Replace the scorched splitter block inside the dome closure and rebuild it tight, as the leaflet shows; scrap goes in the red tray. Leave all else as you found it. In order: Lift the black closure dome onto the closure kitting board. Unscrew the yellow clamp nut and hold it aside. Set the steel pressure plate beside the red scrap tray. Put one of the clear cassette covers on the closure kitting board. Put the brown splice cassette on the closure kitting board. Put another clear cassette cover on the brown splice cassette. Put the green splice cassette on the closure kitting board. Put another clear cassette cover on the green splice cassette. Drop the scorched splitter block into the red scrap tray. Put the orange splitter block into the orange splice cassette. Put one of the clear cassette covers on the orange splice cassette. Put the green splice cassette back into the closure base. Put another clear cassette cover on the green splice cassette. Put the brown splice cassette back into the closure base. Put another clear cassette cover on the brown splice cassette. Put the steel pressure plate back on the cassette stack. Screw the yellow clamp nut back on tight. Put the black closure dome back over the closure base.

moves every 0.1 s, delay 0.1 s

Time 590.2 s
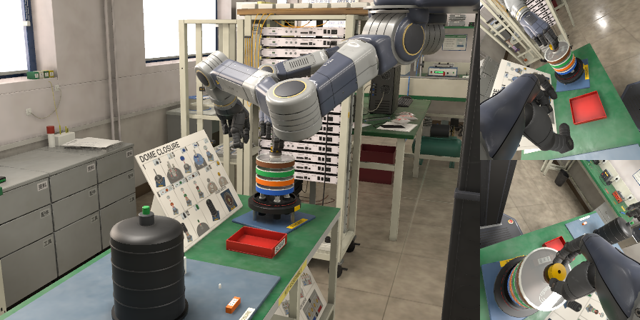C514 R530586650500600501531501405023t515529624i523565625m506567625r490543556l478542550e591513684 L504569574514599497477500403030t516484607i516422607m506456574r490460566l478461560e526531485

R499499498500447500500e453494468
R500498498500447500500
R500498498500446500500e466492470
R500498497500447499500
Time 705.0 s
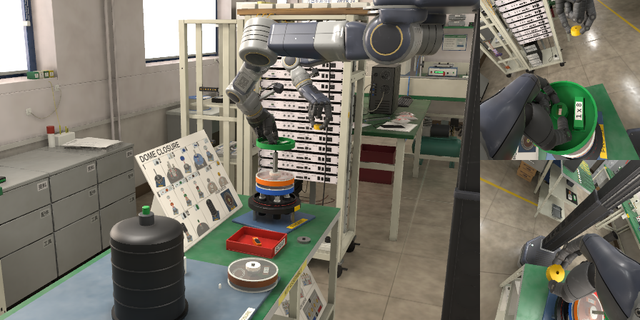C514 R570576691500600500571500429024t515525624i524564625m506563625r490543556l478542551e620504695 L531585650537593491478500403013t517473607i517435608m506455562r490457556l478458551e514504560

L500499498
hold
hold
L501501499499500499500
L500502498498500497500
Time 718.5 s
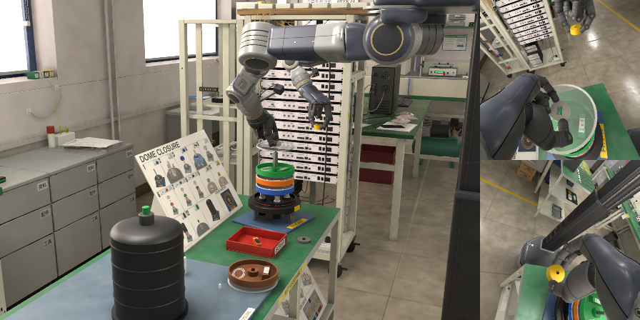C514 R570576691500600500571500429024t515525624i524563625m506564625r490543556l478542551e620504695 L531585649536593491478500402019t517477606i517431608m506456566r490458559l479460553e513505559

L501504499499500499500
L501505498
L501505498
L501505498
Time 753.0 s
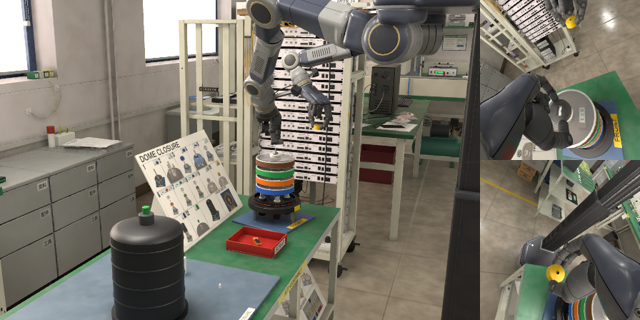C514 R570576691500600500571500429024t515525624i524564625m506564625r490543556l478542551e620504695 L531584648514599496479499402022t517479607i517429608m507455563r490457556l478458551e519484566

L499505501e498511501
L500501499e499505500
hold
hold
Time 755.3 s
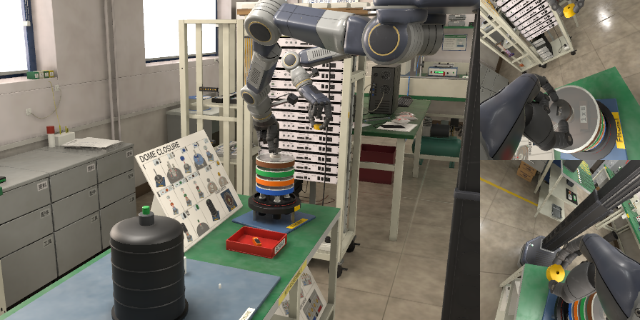C514 R570576691500600500571500429024t515525624i524564625m506564625r490543556l478542551e620504695 L530591649514599494478498402022t517479607i517429608m507455563r490457556l478458551e518491567

L501504498
L500504498
L500501499
hold
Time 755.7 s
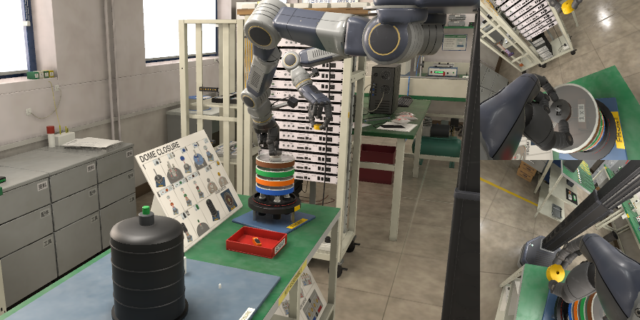C514 R570576691500600500571500429024t515525624i524564625m506564625r490543556l478542551e620504695 L530593649514599494479498402022t517479607i517429607m507455563r490457556l478458551e518493567

hold
Lt501492498i501508498
Lt500497499i500503499
Lt500501500i500499500
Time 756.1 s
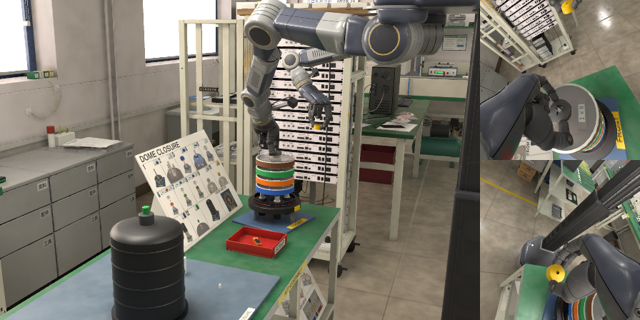C514 R570576691500600500571500429024t515525624i524564625m506564625r490543556l478542551e620504695 L530593649514599494478498402022t517479607i517429608m507455563r490457556l478458551e518493567

Lt500502500i500498500
Lt499504500i500497500
Lt498504500i500496499
Lt499503500i499496500m500501505r500501502l500501501
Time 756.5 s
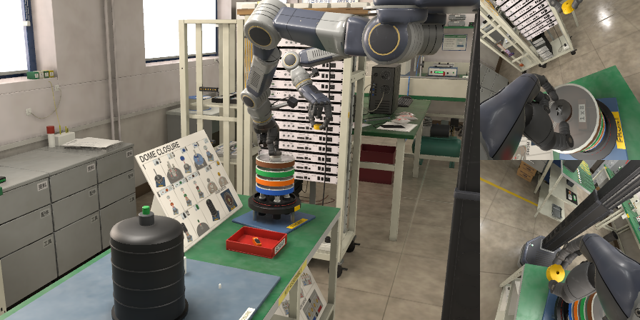C514 R570576691500600500571500429024t515525624i524564625m506564625r490543556l478542551e620504695 L530593649514599495479498402028t516483607i517425607m507455563r490457556l478458551e518493567

Li499497500m500502507r500502506l501502505
Lm500502507r500501505l500502504
Lm500500506r500501503l500500504e497508498
Lr500502503l500501504e494512492
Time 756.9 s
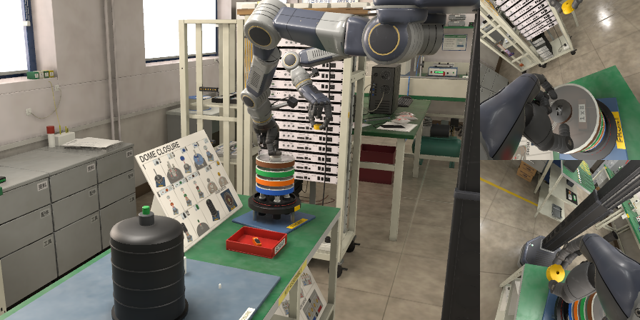C514 R570576691500600500571500429024t515525624i524564625m506564625r490543556l478542551e620504695 L530593649514599494478498402029t516484607i516422607m507457571r490459561l478460555e518494567

Lm500499503r500502503l501501504e493515491
Lr500501503e494515492
Le494516492
Re497502500 Lr500499501e495518491
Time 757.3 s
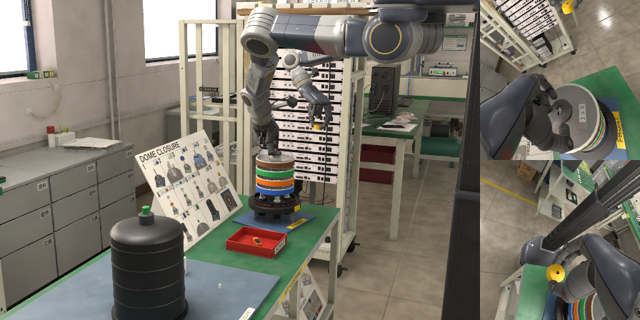C514 R570576691500600500571500429024t515525624i524564625m506564625r490543556l478542551e620504695 L530593649514599494478498402030t516484607i516422607m507456574r490461565l479461559e515499562

Lr500499501e496515491
L501491499r500499501
L500482498e498492497
L500471496500499500500e497482493
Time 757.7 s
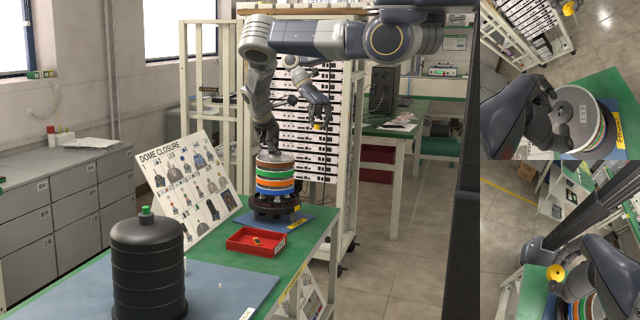C514 R570576691500600500571500429024t515525624i524564625m506564625r490543556l478542551e620504695 L530589649514599494479498402030t516484607i516422607m507456574r490460566l479461559e513500559

Re498503500 L498464492500497501500
L489471477500496502500
L480482460500496501500
L475489452501496501500
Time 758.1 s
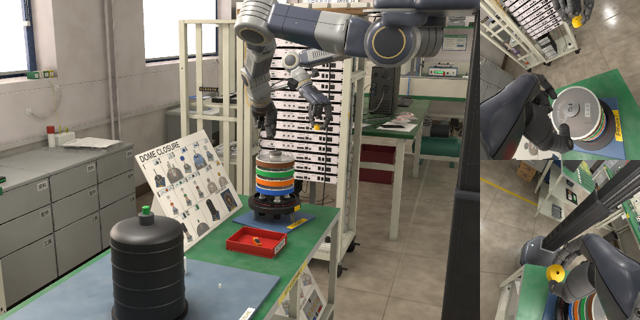C514 R571576692500600500571500429024t515525624i524564625m506564625r490543556l478542551e620504695 L525577640512599495484497401030t516484607i516422607m507456574r490460566l479461559e510488548

L475495450500496501500
L475496450500496501500
L476496451500497501500
L476496452500497501500e498501453
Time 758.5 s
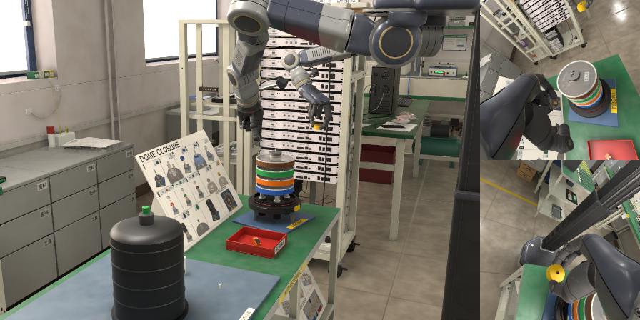C514 R570576691500600500571500429024t515525624i524564625m506564625r490543556l478542551e620504695 L513575618510599497490498401030t516484607i516422607m507456574r490460566l479461559e508484528

Re498502499 L476495452500496501500e501503453
L475496451500496501500e505503456
L475496451499496501500e509503457
L475495451499496501500e511504459
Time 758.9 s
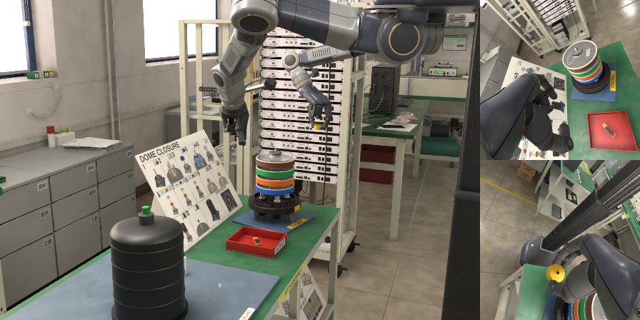C514 R570576691500600500571500429024t515525624i524564625m506564625r490543556l478542551e620505695 L501573597509600498496498400030t516484607i516422607m507456574r490460566l479461559e510484507

R500499498 L475496451500496501500e513504461
R494499492500497500500 L476496451500496501500e515505463
R487500484500493500500 L475495452500496502500
R479500475500490500500 L475496451500496502500
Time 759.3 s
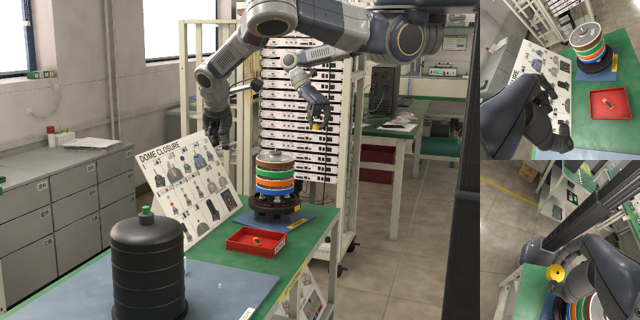C514 R567576688500600500574500433024t515525624i524564625m506564625r490543556l478542551e616505694 L490571576507600498503498400030t516484607i516422607m507456574r490460566l479461559e517486489

R472500468500487500500e464500492 L475496451500496501500
R467500463501485500500e457499488 L475496452500496501500
R466500461500484501500e455503485 L475497452500496501500
R466500461500483501500e455504481 L475497452500496501500
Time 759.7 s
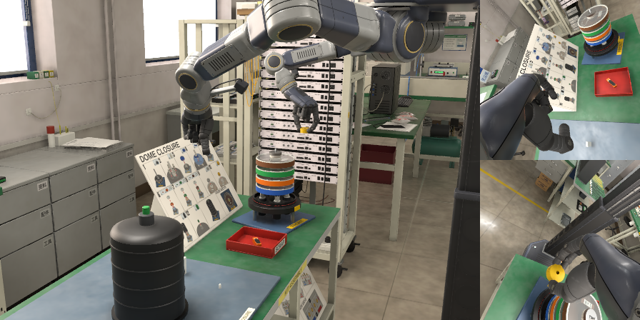C514 R553576673500600500587500451024t515525624i524564625m506564625r490543556l478542551e600506690 L478570555505600499509499400030t516484607i516422607m507456574r490460566l479461559e524488478

R467499463500484500500e455502477 L475497452500496501500
R470500466500486500500e458501475 L476499452500496502500
R474501469500487501500e463502475 L477503452499496502500
R477500474500488501500e470502476 L476506453499496501500
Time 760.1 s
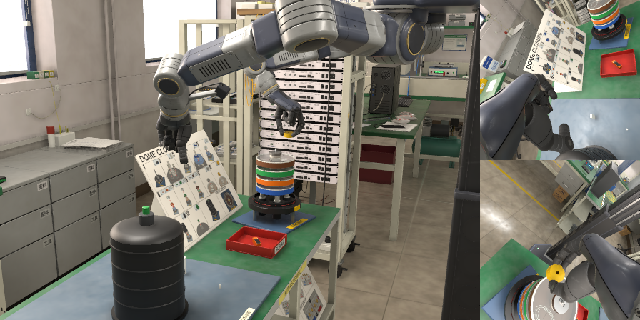C514 R539577657500600500596500472024t515525624i524564625m506564625r490543556l478542551e582506680 L466570533503600500515499401030t516484607i516422607m507456574r490460566l479461559e529493472

R481501477500489501500e473502477 L477509454500496501500
R485505483500491501500e479503480 L478512456500496502500
R490509488500492500500e485505483 L479513459500497502500
R496510494500493500500e490506488 L483511467499497501500
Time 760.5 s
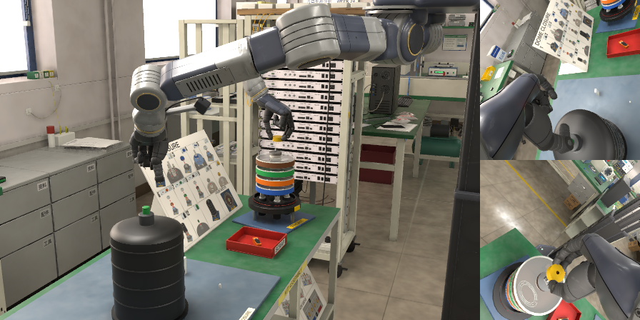C514 R531579649500600501599500487024t515525624i524564625m506564625r490543556l478542551e572508671 L455575513501600501521501402030t516484607i516422607m507456574r490460566l479461559e529501472

R499510498500495501500e494505493 L489509477499498501500
L495504488499499501500
R502501501 L500500497
hold
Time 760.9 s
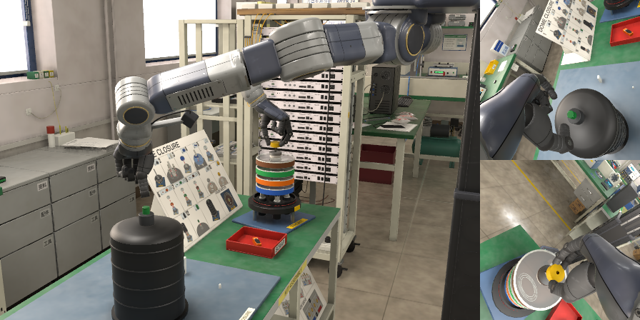C514 R530582649500600501600500491024t515525624i524564625m506564625r490543556l478542551e571509670 L451578507500600500523500403030t516484607i516422607m507456574r490460566l479461559e527504474

hold
hold
hold
R502500501
R503500502 L502499502
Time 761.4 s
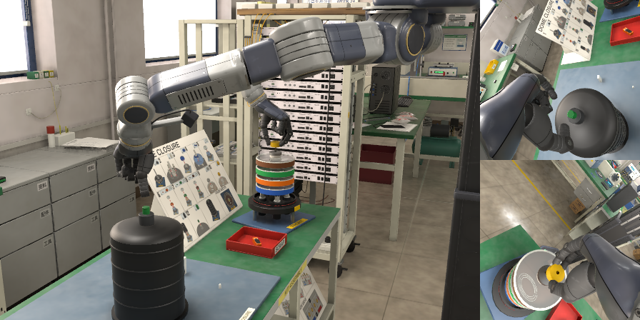C514 R530582649500600501600500491024t515525624i524564625m506564625r490543556l478542551e571509670 L451578506500600500523500403030t516484607i516422607m507456574r490460566l479461559e527504474

hold
hold
hold
hold
R501501500
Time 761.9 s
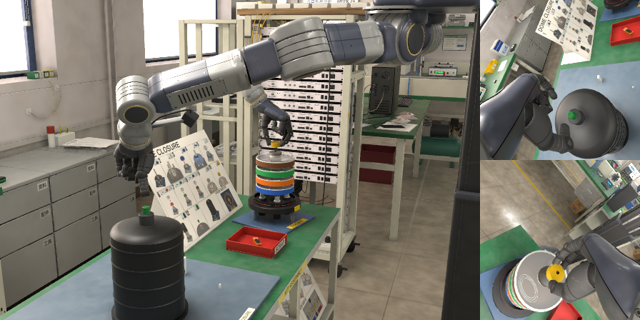C514 R530582649500600501600500491024t515525624i524564625m506564625r490543556l478542551e572509670 L451578507500600500523500403030t516484607i516422607m507456574r490460566l479461559e527504474

R501503500
R502505500
R502505501
R502505501
